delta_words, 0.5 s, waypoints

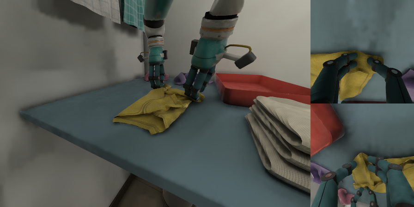R 131 89 306, 7 91 40, -72 32 -61, 24, tips 0 -21 145, 12 20 147, -12 20 146. L 18 104 439, 10 99 -4, 41 -1 91, 22, tips 0 20 146, 12 -19 147, -12 -19 147. Base. Head 17 23. Camera 124, 0 39 92, 100 0 0

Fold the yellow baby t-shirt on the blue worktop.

R right 1 up 11 away 1 tipnear 4 tipleft 2 close 2t500501500i500499500m500500500 L down 2 tipaway 0 open 1t500500499i500499500m500500500
